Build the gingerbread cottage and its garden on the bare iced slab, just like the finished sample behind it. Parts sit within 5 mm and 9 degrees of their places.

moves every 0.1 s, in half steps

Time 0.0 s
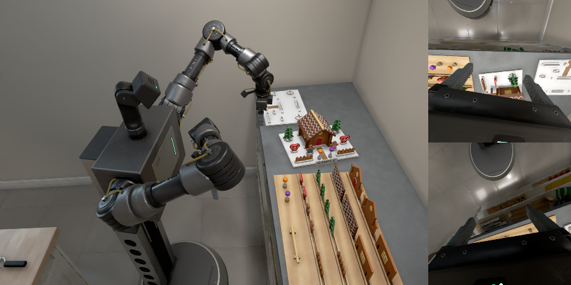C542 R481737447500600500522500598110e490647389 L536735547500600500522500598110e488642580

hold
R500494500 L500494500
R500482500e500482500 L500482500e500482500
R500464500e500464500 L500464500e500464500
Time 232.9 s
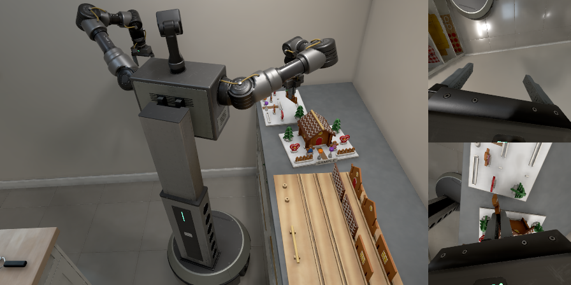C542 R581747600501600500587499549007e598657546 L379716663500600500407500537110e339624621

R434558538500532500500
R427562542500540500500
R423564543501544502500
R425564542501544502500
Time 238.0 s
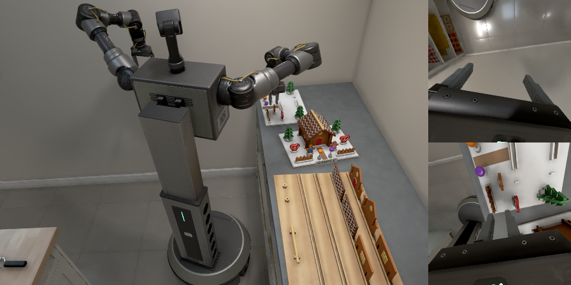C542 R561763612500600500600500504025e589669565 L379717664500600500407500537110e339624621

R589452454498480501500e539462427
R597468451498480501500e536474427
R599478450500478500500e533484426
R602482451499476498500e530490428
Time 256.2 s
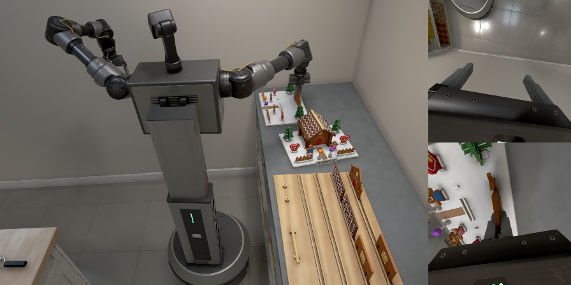C542 R600772644500600500600500502007e584678590 L342716640500600500401500510110e315623589

hold
hold
hold
hold
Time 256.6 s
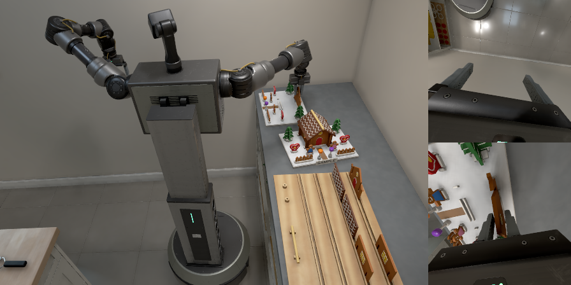C542 R600773644500600499600500502024e584678590 L342717641500600500401500510110e315623589

R501492497
R500476500
R500454500
R500430500
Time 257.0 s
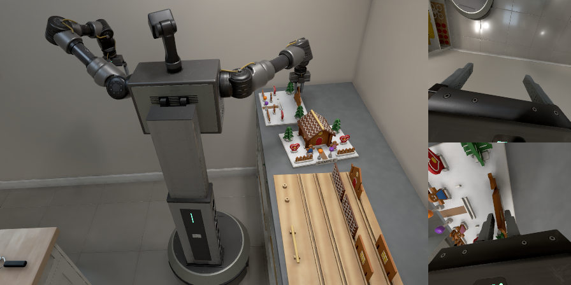C542 R600768644500600499600500502024e584676590 L342716641500600500401500510110e315623589

R501420490500496500500
R501426476500486500500
R503444457500472500500
R506460443500454500500
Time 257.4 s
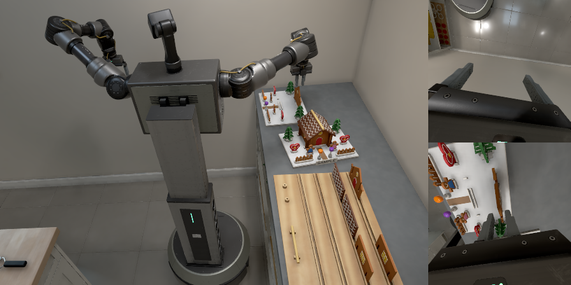C542 R601754640500600500599500512024e589667583 L342717641500600500401500510110e315623589

R509472437500444500500
R508478435498442501500e533478433
R506480443498452501500e525480443
R504484455500464500500
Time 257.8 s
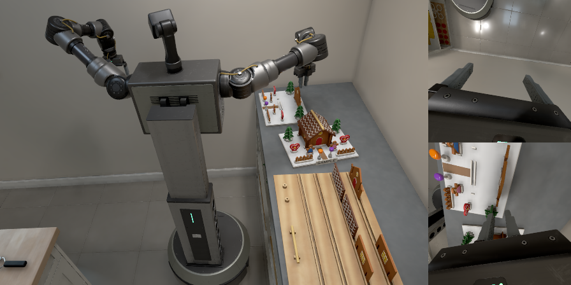C542 R602749628500600500588500547024e596663570 L342716640500600500401500510110e315623589

R504488469500478500500
R502494484
R500498496
hold
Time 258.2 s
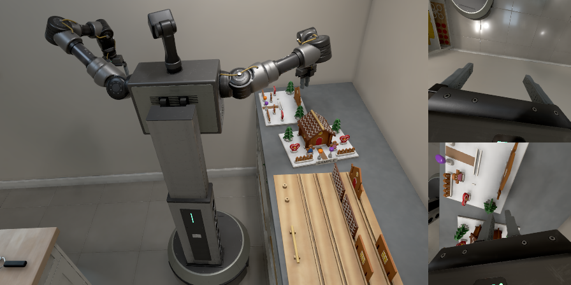C542 R603748623500600500583500555024e598662565 L342716640500600500401500510110e315623589

hold
B500500501
B500500509
R500500500 B500500522
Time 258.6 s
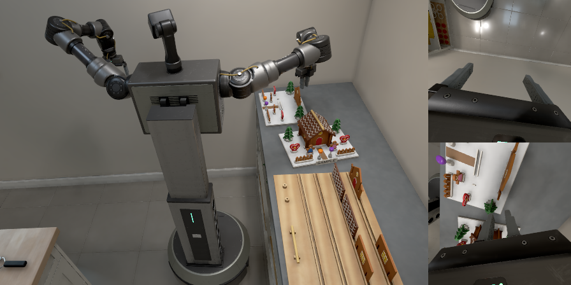C542 R602748625500600500583500556024e597662567 L341716640500600500400500509110e314623588

L497500499 B500500528
R495498503 B500500520
R497498499 B495500508
L503500501 B483500501
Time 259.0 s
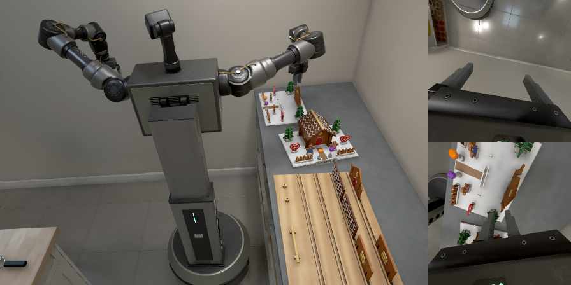C542 R595747634501600500580500560024e594662575 L334717634500600500400500504110e311623580

B467500500
L506492487 B454500500
B447500500
B447500501
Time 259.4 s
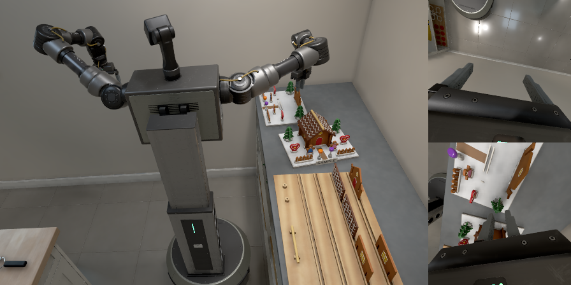C542 R596748616500600500580500560024e594662558 L334716616500600500400500504110e310623563

B452500501
B464500501
B481500500
B495500497
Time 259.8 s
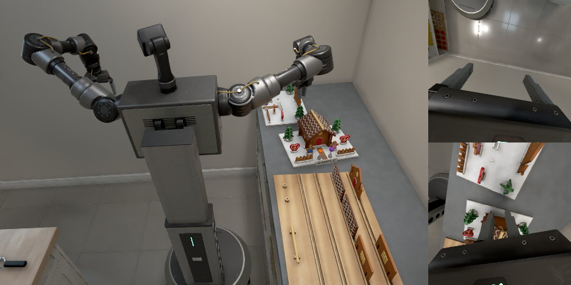C542 R594747599500600501580499561024e593662542 L333716598500600501400500503110e309624547

B500500487
B501500474
B500500461
R503498491 L505494492 B500500450
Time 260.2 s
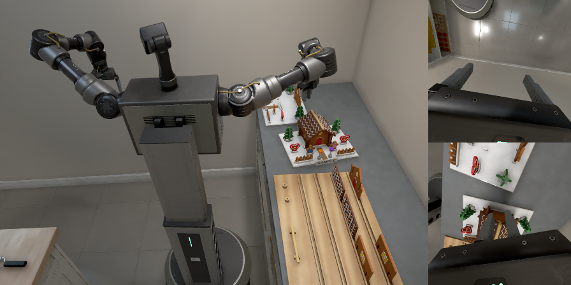C542 R599748594500600500583500557024e596662533 L338717606500600500400500508110e314624556

R506500491 B500500440
L506498501 B500500432
R503502501 L503502505 B500500426
B500500423
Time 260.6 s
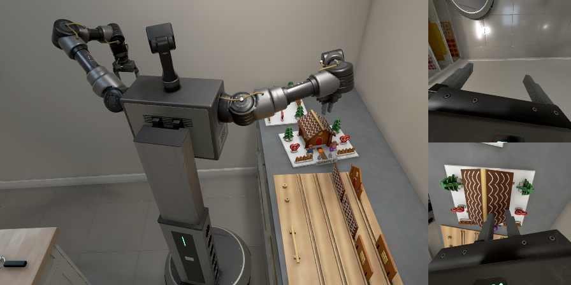C542 R617748562500600500591500541024e603662501 L363716622500600500403500526110e330623579

B501500423
L500498496 B500500424
B500500426
B500500430
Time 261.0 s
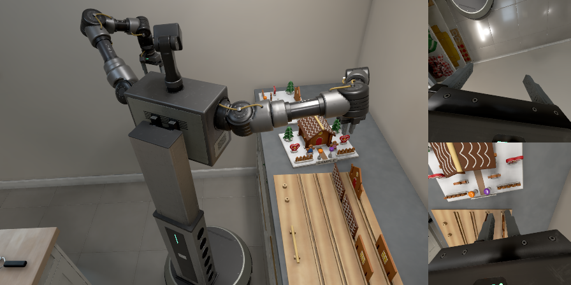C542 R630748516500600500599500516024e602662465 L400716638500600500413500550110e354623603

B500500438
B500500448
R498498504 L496500500 B500500459
B500500470
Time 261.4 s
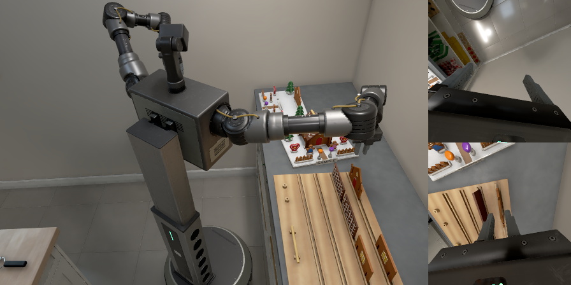C542 R633748486500600500600500500024e597662440 L425716643500600500422500563110e374623615

L496500500 B500500483
R498498504 L494502502
hold
hold
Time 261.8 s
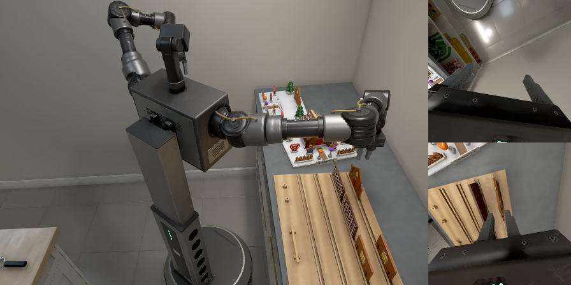C542 R633748480500600500600500497024e595662436 L429716643500600500424500565110e377623617

hold
hold
hold
R501518494
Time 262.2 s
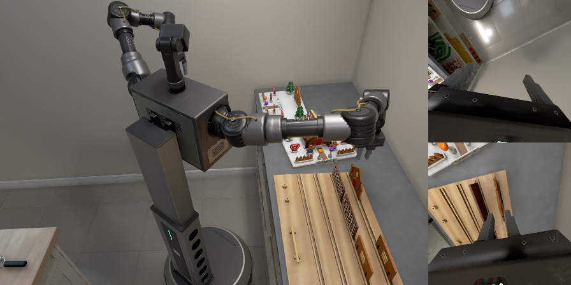C542 R633748481500600500600500497024e595662436 L429717644500600500424500565110e377624617

R499534491
R499544487500502500500
R500542488
R499528491
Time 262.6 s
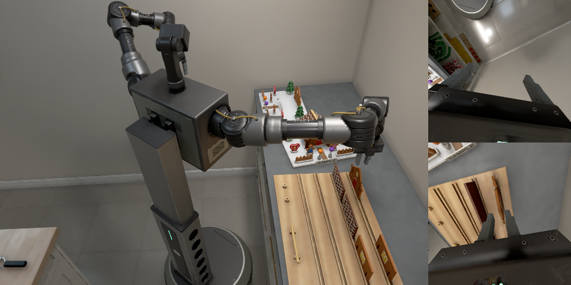C542 R632755479500600500600500497024e595666435 L428717644500600500424500565110e377624617

R501510497
hold
hold
hold
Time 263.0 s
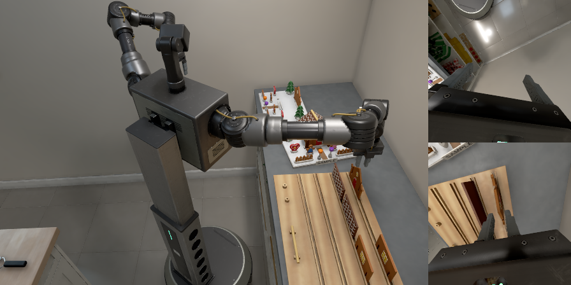C542 R633757478500600500600500496024e595666435 L428717644500600500424500565110e377624617

R498512501
R497528499
R499544498
R500554500
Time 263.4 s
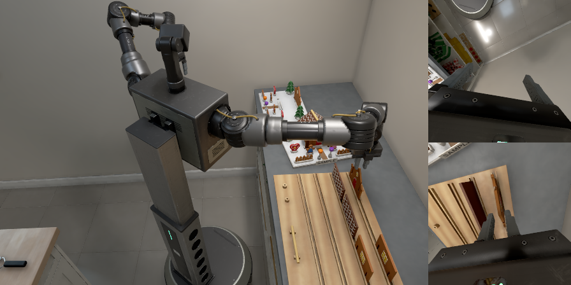C542 R632761478500600500600500497024e596668436 L428717644500600500424500565110e377624617

R500558500
R500554500
R500544500
R500532500
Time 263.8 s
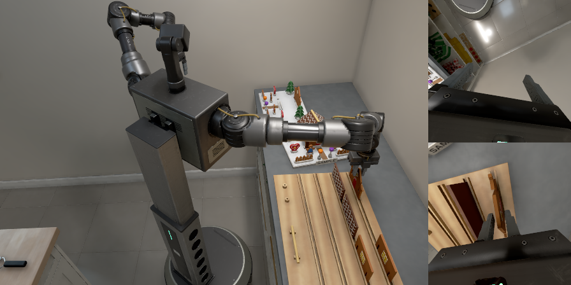C542 R632772478500600500600500497024e596673438 L429717644500600500424500565110e377624617

hold
R498504501
hold
R500500500500500500493
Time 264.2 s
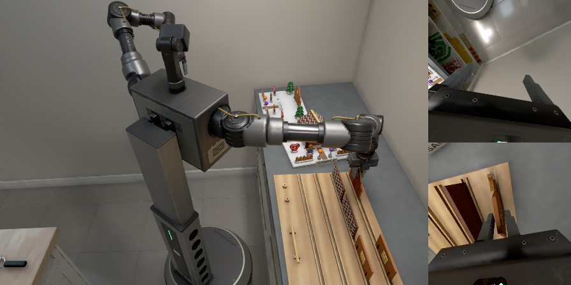C542 R632774478500600500600500497024e597674439 L429717644500600500424500565110e377624617

hold
hold
R499500498500500500493
hold
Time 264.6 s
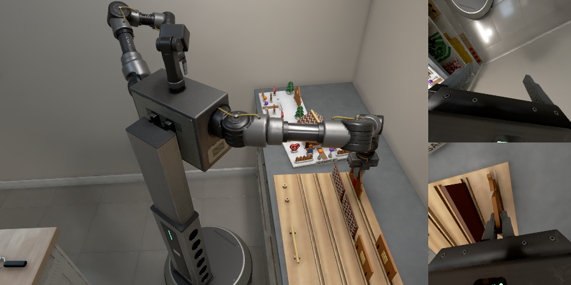C542 R632774478500600500600500497009e597674439 L429717644500600500424500565110e377624617

R500500500500500500497
hold
hold
hold
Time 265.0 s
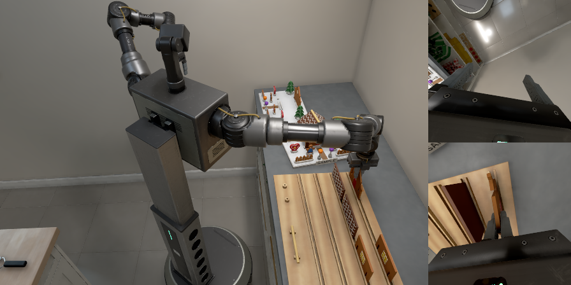C542 R632774478500600500600500497007e597674439 L428717644500600500424500565110e377624617

R500500500500500500497
hold
hold
R500484500
R500466500
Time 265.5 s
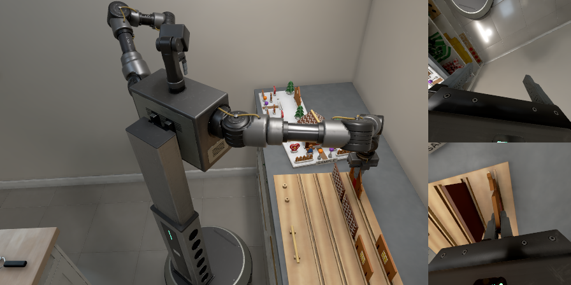C542 R632774478500600500600500497007e597674439 L429717644500600500424500565110e377624617

R500438504500502500500
R504418509500506500500
R511402521500514500500e499454510
R516398532500524500500e502452529
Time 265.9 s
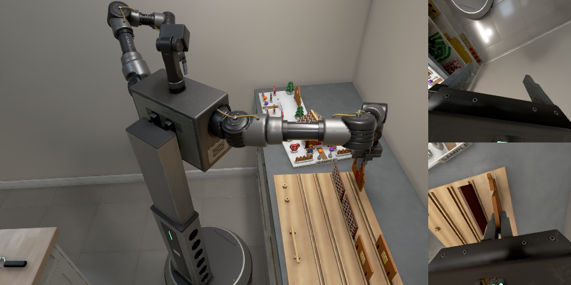C542 R633759480500600500600500492007e596667437 L429716644500600500424500565110e377624617

R522398541498532501500e503452541
R521400544498534501500e501448549
R522404541500532500500e498440552
R517412534500528500500e495440551
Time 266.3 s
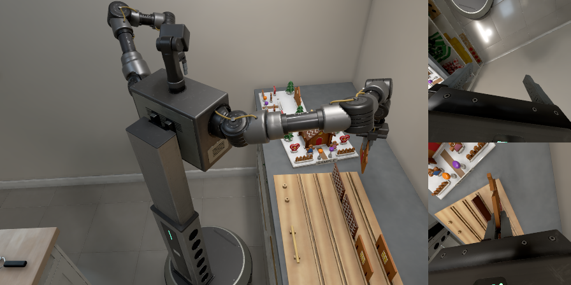C542 R637741487500600500596500473007e596657446 L429717644500600500424500565110e377624617

R515430526500520500500e493448545
R509454518500510500500
R505478508
hold
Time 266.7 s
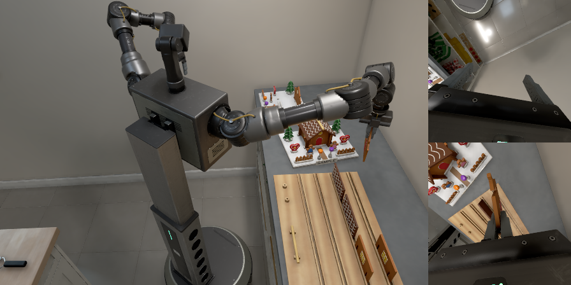C542 R639728492500600500592500462007e595650452 L428717644500600500424500565110e377623617

R502498499
hold
hold
hold
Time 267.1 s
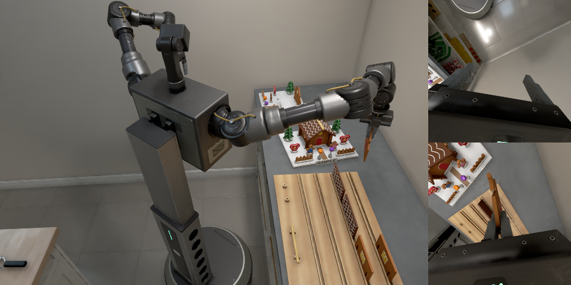C542 R640728492500600500592500462007e595649452 L429717644500600500424500565110e377623617

hold
B500500506
B500500516
B500500529
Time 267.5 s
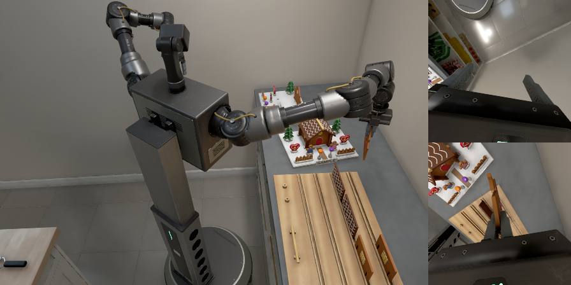C542 R640729496500600500593500464007e596649455 L426716643500600500423500564110e374623616

R496498505 L494502502 B500500540
L492502503 B500500550
R497496507 B500500559
R498498504 B500500567
